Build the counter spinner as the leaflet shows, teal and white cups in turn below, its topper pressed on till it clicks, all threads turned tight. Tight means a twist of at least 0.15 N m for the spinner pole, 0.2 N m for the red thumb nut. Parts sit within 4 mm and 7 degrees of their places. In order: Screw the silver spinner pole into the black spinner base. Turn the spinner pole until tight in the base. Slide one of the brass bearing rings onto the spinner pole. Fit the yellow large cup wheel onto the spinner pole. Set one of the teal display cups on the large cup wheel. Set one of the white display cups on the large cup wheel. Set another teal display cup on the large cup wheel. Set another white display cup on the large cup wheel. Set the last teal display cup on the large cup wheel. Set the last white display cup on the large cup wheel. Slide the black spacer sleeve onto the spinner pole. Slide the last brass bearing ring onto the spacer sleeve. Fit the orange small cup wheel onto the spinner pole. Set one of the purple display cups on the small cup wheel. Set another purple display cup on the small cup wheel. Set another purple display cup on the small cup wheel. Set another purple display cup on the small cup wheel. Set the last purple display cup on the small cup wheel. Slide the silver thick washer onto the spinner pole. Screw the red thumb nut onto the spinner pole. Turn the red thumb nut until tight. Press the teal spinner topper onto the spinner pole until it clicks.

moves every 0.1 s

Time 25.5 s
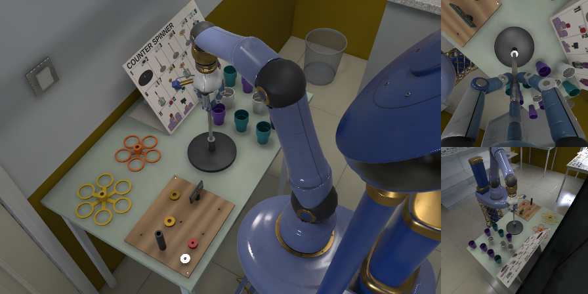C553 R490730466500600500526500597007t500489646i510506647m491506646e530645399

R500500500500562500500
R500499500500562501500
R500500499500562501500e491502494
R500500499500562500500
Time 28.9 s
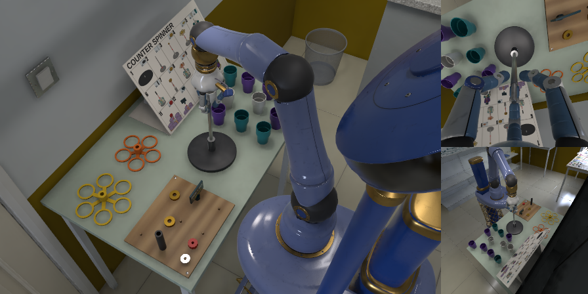C553 R490731466500600500405500470020t500482647i516509647m485509646e534644402

R500500500500439500500
R501499500500438500500
R501500500500438500500
R500500500500438500500
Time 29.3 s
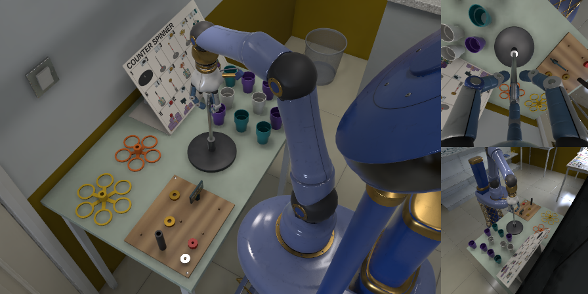C553 R490730466500600500463500407020t500482647i516509647m485509646e536644403

R500500500501438500500
R500500500501452500500
R500499500500475500500
hold
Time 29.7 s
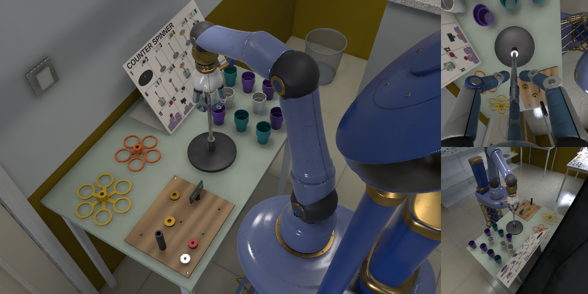C553 R490730466500600500519500402020t500482647i516509647m485509646e537644404

R500500500
hold
Rt500505500i496498500m504498500
hold
Rt500505500i496497500m504498500
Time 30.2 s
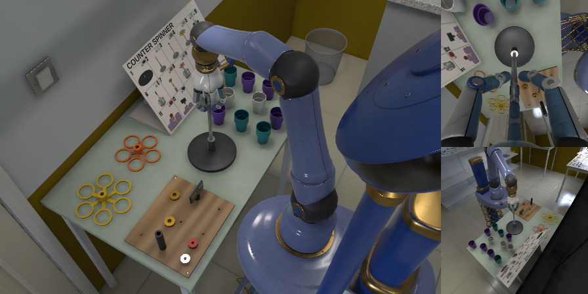C553 R490730466500600500518500402014t500485647i513508647m487508647e537644404

Rt500505500i495497500m504497500
Rt500500499m504497500
Rt500499500i495497500m500499500
Rt500506497i494497496m506497496
Rt500512495i489494493m512494493
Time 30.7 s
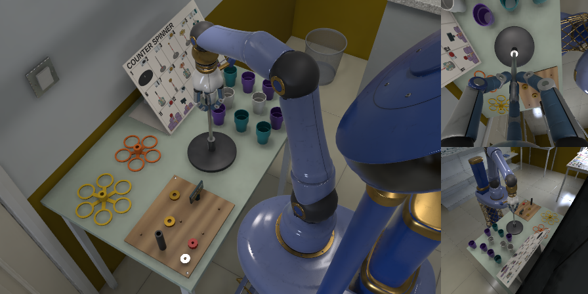C553 R490730466500600500518500402008t500487647i510505647m490506647e537644404

Rm512494493
hold
R500499500500513500500i490493493m511493493
R500499500500537500500
R500499500500555500500i488493493m511492493
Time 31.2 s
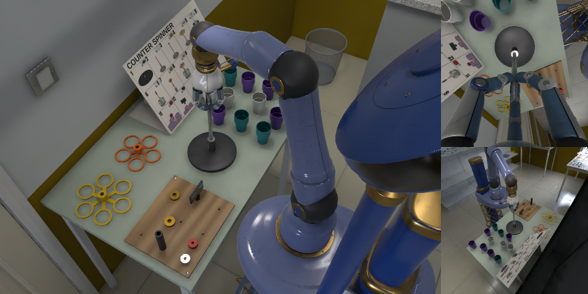C553 R490731466500600500494500400007t500488646i510505646m491507646e536644404

R500499500500561500500t500511494i486493491m512491492
R500499500500562500500t500512494i484493490m513489491
R500499499500562500500t500513493m514489490
R501499499500562501500i484492490e494500495
